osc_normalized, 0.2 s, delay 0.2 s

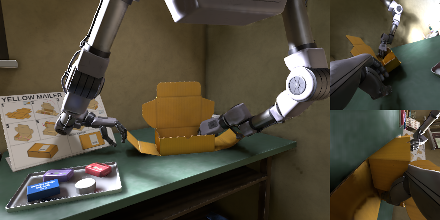R 352 -136 790, 73 -15 -67, 14 99 -6, 0, tips 11 38 124, 21 50 125, 5 50 124, -11 50 121, -28 48 109. L 370 265 826, -6 -41 -91, 12 90 -41, 23, tips 15 -28 125, 22 -66 126, 5 -65 125, -13 -67 122, -32 -67 109. Base. Camera -532 334 1109, 94 -29 -17, -30 -95 -3

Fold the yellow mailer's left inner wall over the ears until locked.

[-0.002, 0.005, 0.000, 0.000, 0.000, 0.000, 1.00, 0.000, 0.000, 0.000, 0.000, 0.000, 0.000, 0.000, 0.000, 0.000, 0.000, 0.000, 0.000, 0.000, 0.000, 0.000, -0.023, -0.152, 0.032, -0.090, 0.014, 0.001, 0.38, -0.001, 0.016, -0.001, 0.002, -0.017, 0.000, 0.000, -0.022, 0.006, -0.002, -0.018, 0.000, -0.009, -0.018, 0.000, 0.000, 0.000, 0.000]
